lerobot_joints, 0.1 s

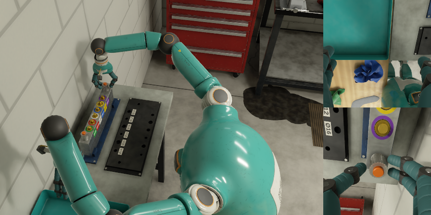R joints 125 68 -104 67 114 -86 8, 603 -341 134, 1 -2 -100, 97 23 1, 33, tips 0 -26 145, 12 24 146, -12 24 147. L joints 138 74 -79 84 -62 115 -44, 469 257 335, 0 0 -100, 0 -100 0, 126, tips 0 75 145, 12 -74 147, -12 -74 147. Torso joints 427. Base. Camera 42 757 1305, 17 -65 -74, -97 -24 -1
{"right_j1.pos": 125.4, "right_j2.pos": 68.1, "right_j3.pos": -104.3, "right_j4.pos": 67.0, "right_j5.pos": 113.8, "right_j6.pos": -85.9, "right_j7.pos": 7.7, "right_grip.pos": 26, "right_thumb_x.pos": 0.0, "right_thumb_y.pos": -25.6, "right_thumb_z.pos": 145.3, "right_index_x.pos": 11.5, "right_index_y.pos": 24.2, "right_index_z.pos": 146.5, "right_middle_x.pos": -11.5, "right_middle_y.pos": 24.5, "right_middle_z.pos": 146.6, "left_j1.pos": 138.0, "left_j2.pos": 74.2, "left_j3.pos": -78.6, "left_j4.pos": 84.2, "left_j5.pos": -62.0, "left_j6.pos": 114.7, "left_j7.pos": -43.6, "left_grip.pos": 100, "left_thumb_x.pos": 0.0, "left_thumb_y.pos": 75.1, "left_thumb_z.pos": 145.4, "left_index_x.pos": 11.5, "left_index_y.pos": -74.1, "left_index_z.pos": 146.5, "left_middle_x.pos": -11.5, "left_middle_y.pos": -74.1, "left_middle_z.pos": 146.5, "t1.pos": 426.7, "forward.pos": 0.0, "left.pos": 0.0, "turn_left.pos": 0.0}

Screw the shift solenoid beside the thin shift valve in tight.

{"right_j1.pos": 123.6, "right_j2.pos": 68.4, "right_j3.pos": -101.3, "right_j4.pos": 66.7, "right_j5.pos": 112.7, "right_j6.pos": -86.8, "right_j7.pos": -22.0, "right_grip.pos": 26, "right_thumb_x.pos": 0.0, "right_thumb_y.pos": -25.5, "right_thumb_z.pos": 145.2, "right_index_x.pos": 11.5, "right_index_y.pos": 23.9, "right_index_z.pos": 146.4, "right_middle_x.pos": -11.5, "right_middle_y.pos": 24.1, "right_middle_z.pos": 146.5, "left_j1.pos": 137.8, "left_j2.pos": 74.1, "left_j3.pos": -78.7, "left_j4.pos": 84.2, "left_j5.pos": -62.1, "left_j6.pos": 114.6, "left_j7.pos": -43.7, "left_grip.pos": 100, "left_thumb_x.pos": 0.0, "left_thumb_y.pos": 75.1, "left_thumb_z.pos": 145.4, "left_index_x.pos": 11.5, "left_index_y.pos": -74.1, "left_index_z.pos": 146.5, "left_middle_x.pos": -11.5, "left_middle_y.pos": -74.1, "left_middle_z.pos": 146.5, "t1.pos": 427.0, "forward.pos": 0.0, "left.pos": -0.1, "turn_left.pos": 0.0}
